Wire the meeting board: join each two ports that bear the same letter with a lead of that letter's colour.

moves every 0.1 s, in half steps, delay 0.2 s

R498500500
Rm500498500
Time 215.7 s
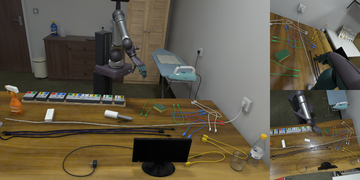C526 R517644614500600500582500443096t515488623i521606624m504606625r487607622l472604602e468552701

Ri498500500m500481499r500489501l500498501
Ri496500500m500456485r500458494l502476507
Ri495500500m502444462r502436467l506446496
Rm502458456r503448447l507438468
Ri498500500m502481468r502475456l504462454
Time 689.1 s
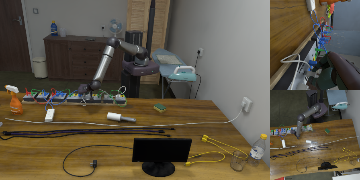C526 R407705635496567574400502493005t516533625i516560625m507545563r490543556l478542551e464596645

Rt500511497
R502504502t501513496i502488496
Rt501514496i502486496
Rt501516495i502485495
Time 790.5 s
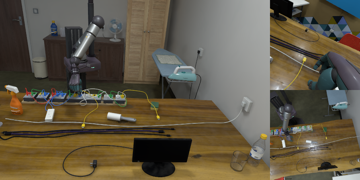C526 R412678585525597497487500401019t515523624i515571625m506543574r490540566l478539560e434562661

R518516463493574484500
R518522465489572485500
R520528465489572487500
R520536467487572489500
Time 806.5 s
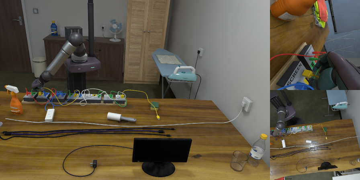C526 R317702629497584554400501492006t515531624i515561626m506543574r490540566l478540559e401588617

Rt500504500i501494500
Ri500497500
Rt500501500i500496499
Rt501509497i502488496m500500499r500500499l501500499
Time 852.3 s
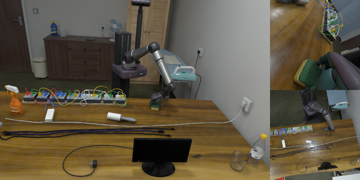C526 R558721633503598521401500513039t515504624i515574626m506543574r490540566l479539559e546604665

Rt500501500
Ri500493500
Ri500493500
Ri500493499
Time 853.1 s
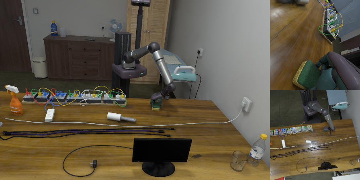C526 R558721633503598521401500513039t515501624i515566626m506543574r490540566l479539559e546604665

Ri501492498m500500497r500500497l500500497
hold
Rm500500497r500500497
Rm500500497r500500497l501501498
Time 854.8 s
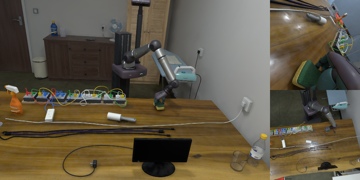C526 R566718629491598519410500456032t515506625i516563625m506544566r490542559l479541553e549601671

R518516491500460498500e508506504
R508516496500478498500e504508496
R502510498
hold
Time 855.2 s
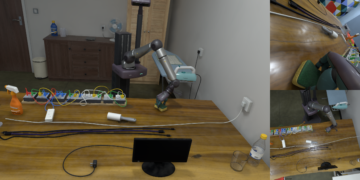C526 R569721627487598517423500437032t515506625i516563625m506544566r490542559l479541553e551601673

hold
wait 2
Rt500506500i500497499m500500501r500500501l500500501
Rt500501500i499511501m500500502r500500502
Rt500495500i500525501m500500505l500500503
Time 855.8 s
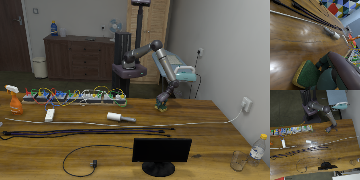C526 R569721627487598516423500436032t515506625i515563625m506544566r490542559l479541553e551601673

Rt500494500i500527500m500500504r500497504l500498505
Rt500494500i501522498m500500506r500498504
Ri500510499
Rt500499500i500502500r500500502l501500502
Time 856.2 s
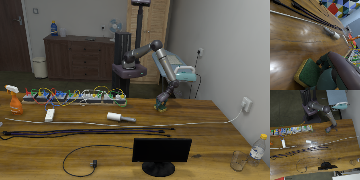C526 R569721627487598516423500436050t515501625i515589626m506544571r490540562l478540557e551601673

hold
Rr500501501
Rr500501501
R496494500
R496484500
R496460500
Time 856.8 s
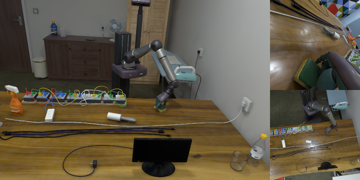C526 R569721627487598516423500436055t515499625i515594626m506544574r490540566l479539560e551601673

R496432500
R490400501500502500500
R480374501500506500500
R466358502500510500500e438418535
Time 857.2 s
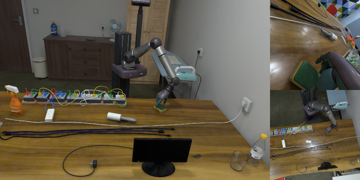C526 R569711627487598516423500436055t515499625i515594626m506544574r490540566l479539560e548594676

R452352501498514500500e428418538
R428364502498520498500
R402382503498524498500
R376410503498528498500
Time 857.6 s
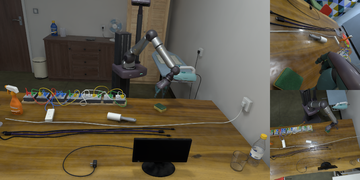C526 R562686627489598516418500443055t515499625i515594626m506544574r490540566l479539560e536580683

R360434504498528498500
R348456502498528500500
R344468504498528500500
R342478504496528500500
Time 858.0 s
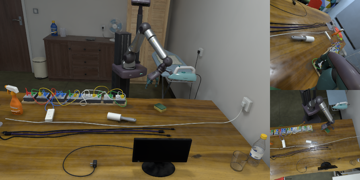C526 R539673627493598516410501457055t515499625i515594626m506544574r490540566l479539560e522569690

R342484504496526500500
R340488505496524500500
R340492505498524500500
R340494505498526500500
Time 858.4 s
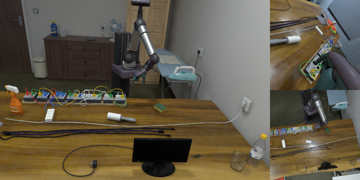C526 R511670628496599515404500472055t515499625i515594626m506544574r490540566l479539560e512564696

R340496505498524500500
R340498507496524500500e462496500
R342498506496524500500
R342500506496524500500
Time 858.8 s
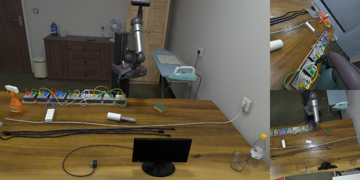C526 R483669628499599514401500487055t515499625i515594626m506544574r490540566l479539560e506563697

R342500504496524500500
R342502504496524500500
R342502504496524502500
R342504506496526502500
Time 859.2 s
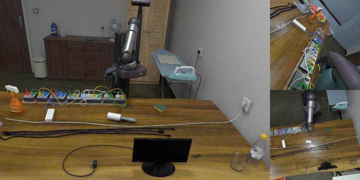C526 R455669629501599512400501502055t515499625i515594626m506544574r490540566l479539560e500564694

R342504506496526502500
R354506506496524502500e449526451
R378506505496520502500
R416506505496514502500
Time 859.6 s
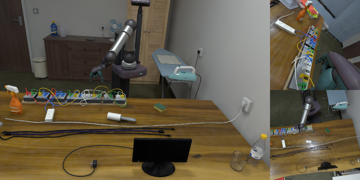C526 R428670630502599510402500518055t515499625i515594626m506544574r490540566l479539560e493568684

R456502502
hold
hold
R502498504500500500500
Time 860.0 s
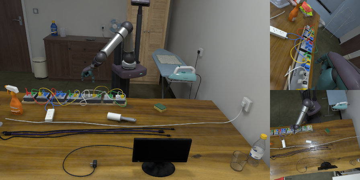C526 R416671630502600508403500524055t515499625i515594626m506544574r490540566l479539560e488571681

hold
hold
B499496500
B494489500
B486478500
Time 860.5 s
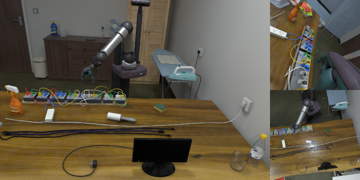C526 R417671630502600508403500524055t515499625i515594626m506544574r490540566l479539560e488570681

B479466500
B473457500
B469450500
B467447500
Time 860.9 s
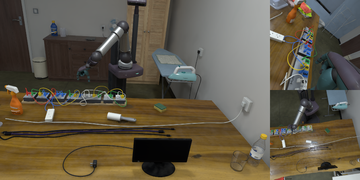C526 R402671630502600508403500524055t515499625i515594626m506544574r490540566l479539560e473570681

B467446500
R500500500 B468448500
B470452500
B474459500
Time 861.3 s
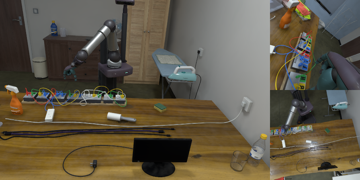C526 R375671631502600508403500524055t515499625i515594626m506544574r490540566l479539560e447570682

B480469500
B487480500
B495491500
hold
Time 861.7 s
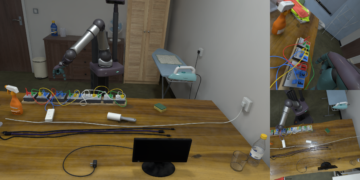C526 R357671632502600508403500524055t515499625i515594626m506544574r490540566l479539560e430570683

hold
hold
hold
hold
